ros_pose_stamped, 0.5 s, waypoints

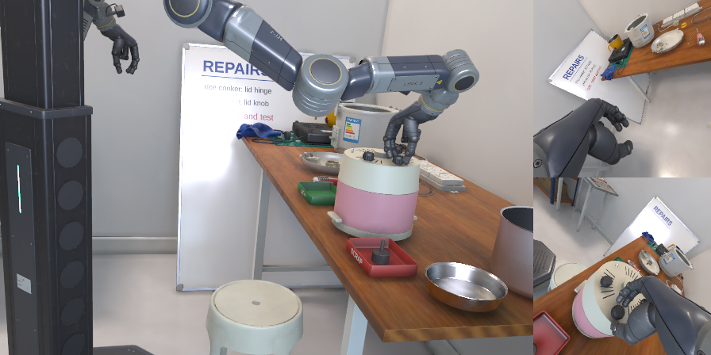R 407 -572 213, 0 0 -100, 57 82 0, 32, tips 15 23 124, 24 70 125, 7 70 125, -10 40 66, -21 39 59. L 386 309 314, 0 0 -100, -100 9 0, 23, tips 15 -28 124, 24 -66 126, 7 -66 125, -10 -40 66, -22 -39 60. Base. Camera -731 -883 460, 83 48 -28, 52 -85 9
right_pose: {position: {x: 0.4071, y: -0.5724, z: 0.2128}, orientation: {x: -0.296, y: -0.955, z: -0.001, w: 0.001}}
right_gripper: {position: 0.0318}
right_thumb: {thumb_x: 0.0150, thumb_y: 0.0233, thumb_z: 0.1241}
right_index: {index_x: 0.0241, index_y: 0.0699, index_z: 0.1250}
right_middle: {middle_x: 0.0067, middle_y: 0.0704, middle_z: 0.1249}
right_ring: {ring_x: -0.0098, ring_y: 0.0398, ring_z: 0.0660}
right_little: {little_x: -0.0215, little_y: 0.0388, little_z: 0.0594}
left_pose: {position: {x: 0.3862, y: 0.3093, z: 0.3137}, orientation: {x: 0.675, y: -0.738, z: 0.000, w: 0.000}}
left_gripper: {position: 0.0234}
left_thumb: {thumb_x: 0.0154, thumb_y: -0.0278, thumb_z: 0.1242}
left_index: {index_x: 0.0241, index_y: -0.0663, index_z: 0.1259}
left_middle: {middle_x: 0.0065, middle_y: -0.0660, middle_z: 0.1247}
left_ring: {ring_x: -0.0102, ring_y: -0.0400, ring_z: 0.0661}
left_little: {little_x: -0.0217, little_y: -0.0386, little_z: 0.0598}
base: {forward: 0.0000, left: 0.0000, turn_left: 0.000}

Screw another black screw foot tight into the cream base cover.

right_pose: {position: {x: 0.4068, y: -0.5724, z: 0.2101}, orientation: {x: -0.186, y: -0.983, z: -0.001, w: 0.002}}
right_gripper: {position: 0.0320}
right_thumb: {thumb_x: 0.0143, thumb_y: 0.0238, thumb_z: 0.1241}
right_index: {index_x: 0.0241, index_y: 0.0704, index_z: 0.1248}
right_middle: {middle_x: 0.0067, middle_y: 0.0710, middle_z: 0.1250}
right_ring: {ring_x: -0.0098, ring_y: 0.0397, ring_z: 0.0654}
right_little: {little_x: -0.0210, little_y: 0.0389, little_z: 0.0589}
left_pose: {position: {x: 0.3858, y: 0.3095, z: 0.3137}, orientation: {x: 0.675, y: -0.738, z: 0.000, w: 0.001}}
left_gripper: {position: 0.0235}
left_thumb: {thumb_x: 0.0152, thumb_y: -0.0276, thumb_z: 0.1242}
left_index: {index_x: 0.0241, index_y: -0.0662, index_z: 0.1259}
left_middle: {middle_x: 0.0066, middle_y: -0.0661, middle_z: 0.1247}
left_ring: {ring_x: -0.0102, ring_y: -0.0399, ring_z: 0.0660}
left_little: {little_x: -0.0214, little_y: -0.0386, little_z: 0.0599}
